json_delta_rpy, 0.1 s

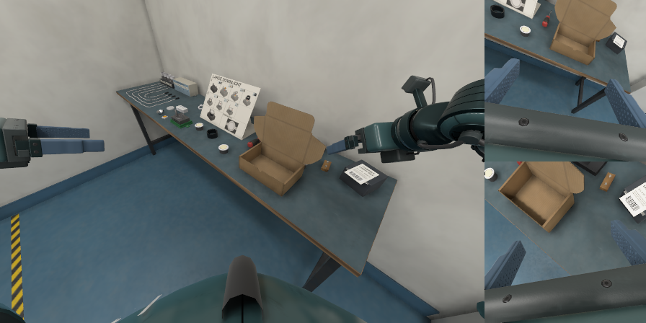R 442 -272 1129, 66 7 -75, 10 -99 0, 110. L 394 304 1187, 63 -63 -44, -63 -76 18, 110. Base. Head 0 41. Camera 114 0 1374, 75 0 -66, 0 -100 0

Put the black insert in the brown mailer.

{"base": {"forward": 0.9, "left": 3.2, "turn_left": -0.1}}
